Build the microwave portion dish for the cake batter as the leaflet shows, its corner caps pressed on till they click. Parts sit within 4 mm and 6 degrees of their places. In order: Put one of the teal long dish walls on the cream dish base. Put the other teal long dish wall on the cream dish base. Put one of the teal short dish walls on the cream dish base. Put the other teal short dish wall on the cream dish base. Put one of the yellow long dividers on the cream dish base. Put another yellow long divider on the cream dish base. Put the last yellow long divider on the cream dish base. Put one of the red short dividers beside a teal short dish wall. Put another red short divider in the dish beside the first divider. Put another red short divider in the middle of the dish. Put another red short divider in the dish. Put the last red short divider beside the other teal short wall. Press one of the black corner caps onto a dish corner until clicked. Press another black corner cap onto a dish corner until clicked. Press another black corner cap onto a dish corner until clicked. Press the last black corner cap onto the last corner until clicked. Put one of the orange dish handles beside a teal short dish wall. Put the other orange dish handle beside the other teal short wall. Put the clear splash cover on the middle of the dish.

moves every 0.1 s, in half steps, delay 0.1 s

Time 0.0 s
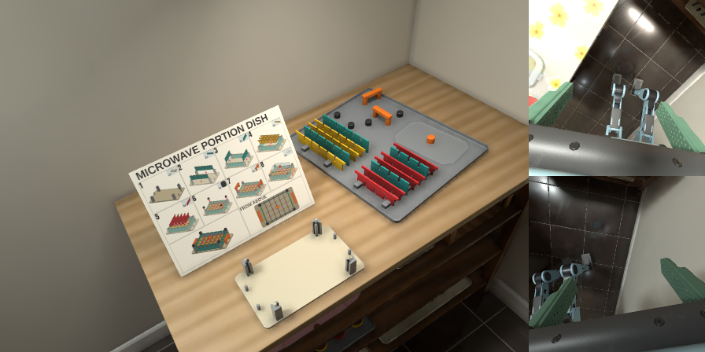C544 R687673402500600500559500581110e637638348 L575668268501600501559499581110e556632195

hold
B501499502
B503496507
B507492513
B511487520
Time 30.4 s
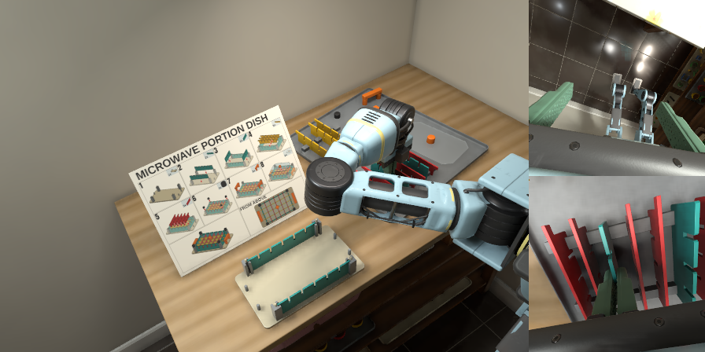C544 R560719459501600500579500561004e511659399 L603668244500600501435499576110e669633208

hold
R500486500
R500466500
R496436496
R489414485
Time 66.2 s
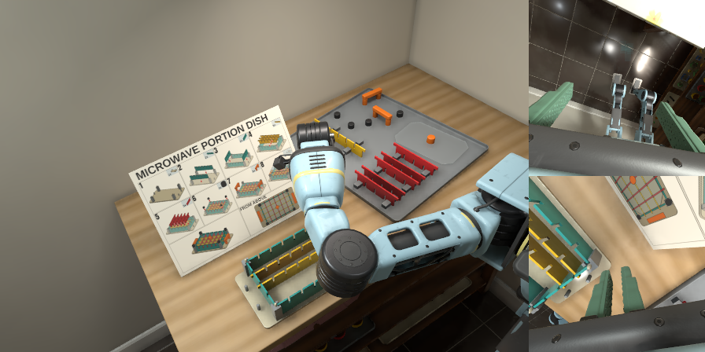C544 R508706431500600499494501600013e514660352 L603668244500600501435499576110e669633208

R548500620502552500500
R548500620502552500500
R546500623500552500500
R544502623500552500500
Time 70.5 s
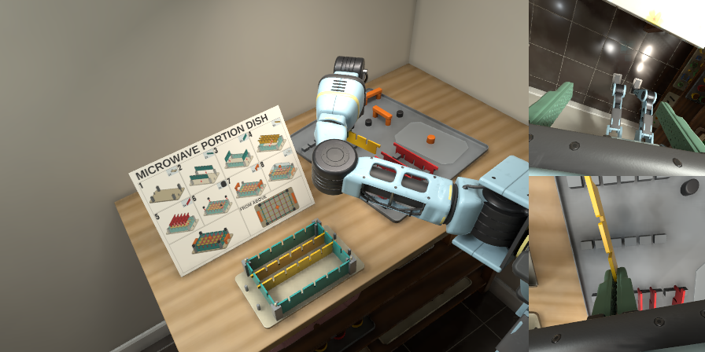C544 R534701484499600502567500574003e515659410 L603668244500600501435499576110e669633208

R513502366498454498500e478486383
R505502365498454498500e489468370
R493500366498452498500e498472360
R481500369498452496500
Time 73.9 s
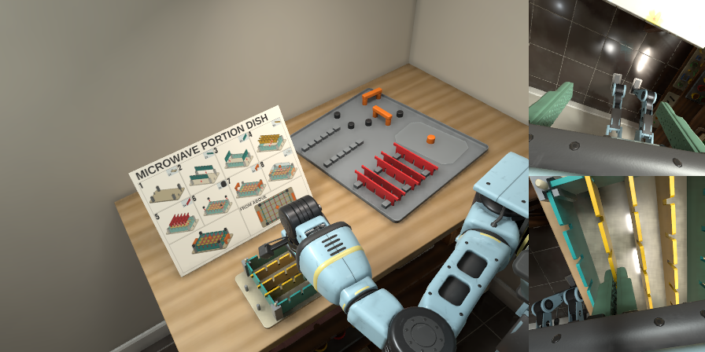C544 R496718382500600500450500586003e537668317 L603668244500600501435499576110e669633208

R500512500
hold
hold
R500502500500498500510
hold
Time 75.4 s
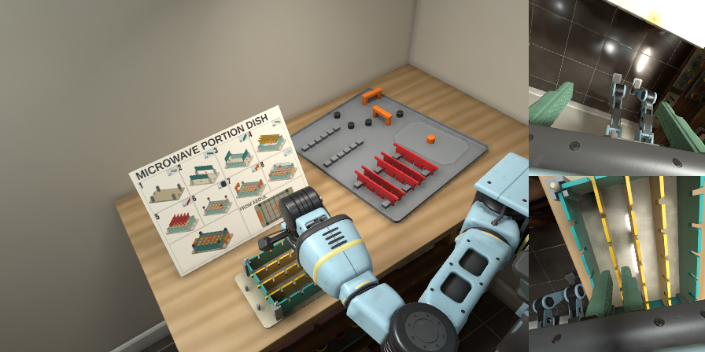C544 R497710383500600500450500586013e537663318 L603668244500600501435499576110e669633208

R576490588500546500500
R573498586500560500500
R571502584500564498500
R571500582500566498500
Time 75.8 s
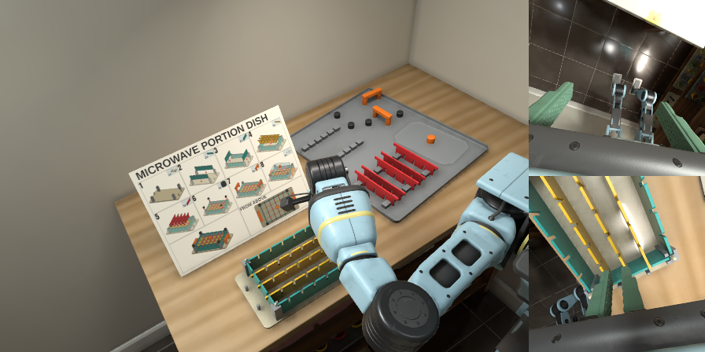C544 R512705400499600500480500598013e529659326 L603668244500600501435499576110e669633208

R571500582500566500500
R571500584500566500500
R571502586500566498500
R571502584500564498500
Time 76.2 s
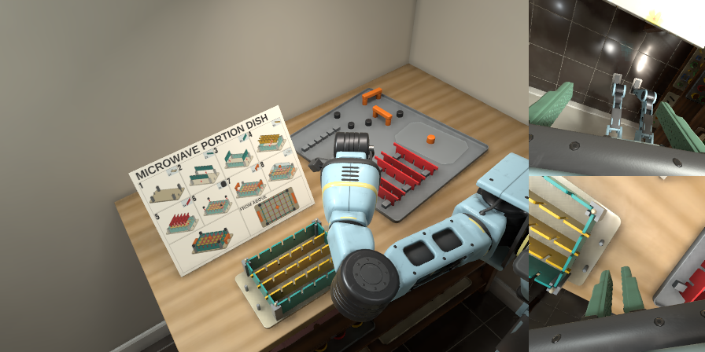C544 R527705418499600499529501596013e518658343 L603668244499600501435499576110e669633208

R571500582502564500500
R573500584502562500500
R569506579500548500500
R558514569500530500500
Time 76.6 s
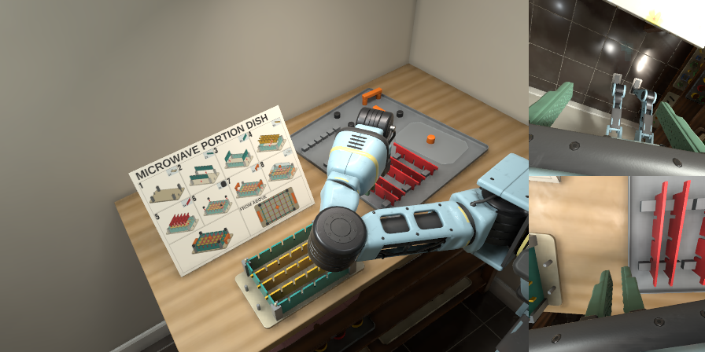C544 R545706439499600500573501568013e510657374 L603668244499600501435499576110e669633208

R536522543
R516524519502504498500
R504516504
hold
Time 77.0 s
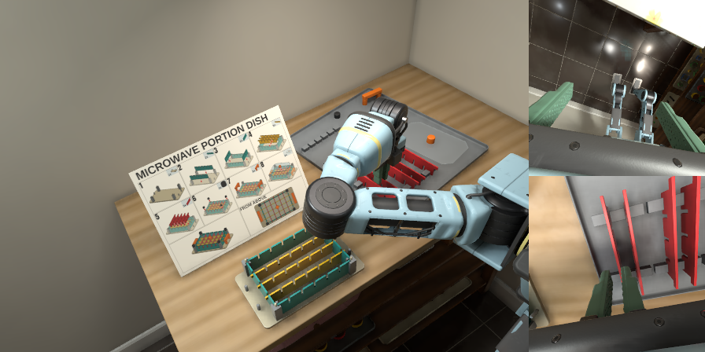C544 R551710447500600500579500561013e510657382 L603668244499600501435499576110e669633208

R500500500500498500500
hold
hold
hold
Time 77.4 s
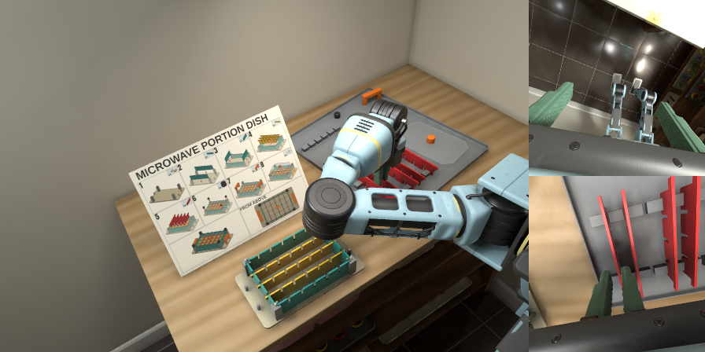C544 R552710447500600500579500561013e510657382 L603668244500600501435499576110e669633208

R500512498
R502526500
R502536500
R502542500
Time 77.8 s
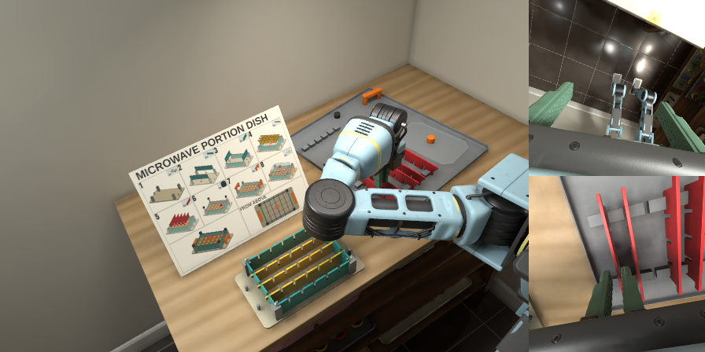C544 R552714447500600500579500561013e509658382 L603668244500600501435499576110e669633208

R500536500
R500524500
R500512500
R500506500
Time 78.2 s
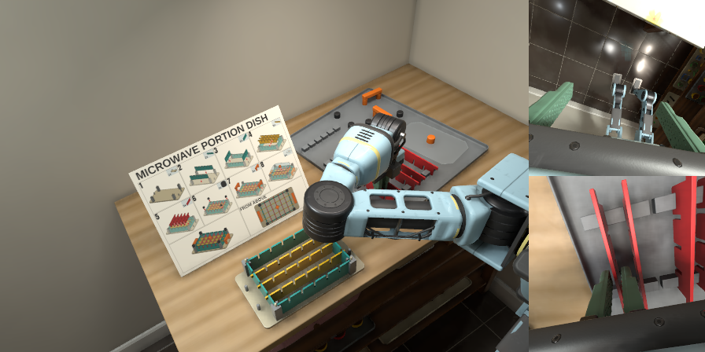C544 R552721446500600500579500561013e509660383 L603668244500600501435499576110e669633208

hold
hold
R500500500498500500487
hold
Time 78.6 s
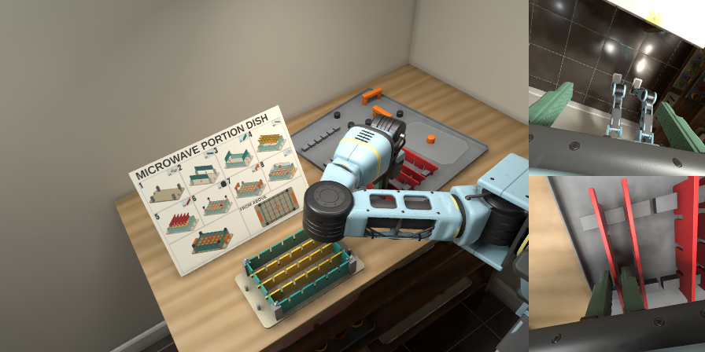C544 R552721446500600500579500561013e509660383 L603668244500600501435499576110e669633208

hold
hold
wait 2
R500486500
R500468500
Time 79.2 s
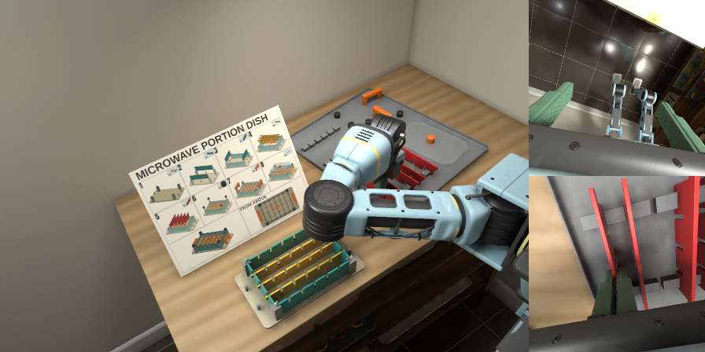C544 R552721446500600499579500561003e509660383 L603668244500600501435499576110e669633208

R498440496
R491418489
R466424459500502500500
R440444427500504500500
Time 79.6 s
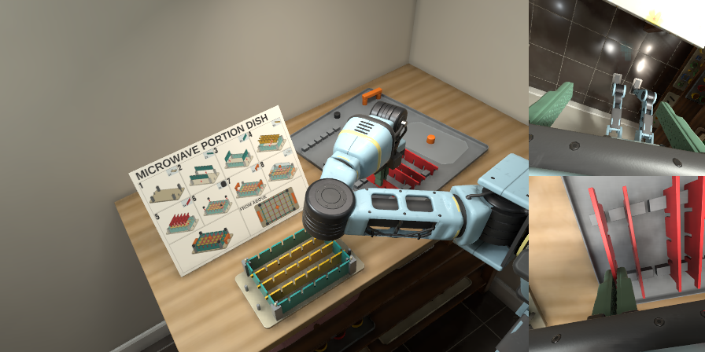C544 R551709446500600500579500561003e510657381 L603668244500600501435499576110e669633208

R424470406500506500500e517506368
R417488401500508500500e534498361
R417496401500510500500e545506364
R420498402500508500500e556494377
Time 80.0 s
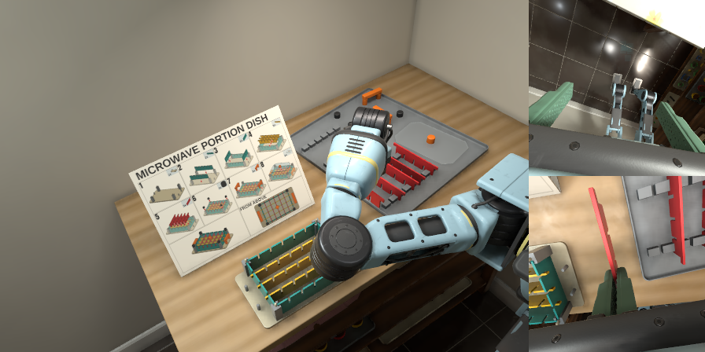C544 R536701427500600500582500557003e514657354 L603668244500600501435499576110e669633208

R417500401498508500500e561496389
R417500401498508502500e559510409
R426504410500506502500
R437508423500504500500
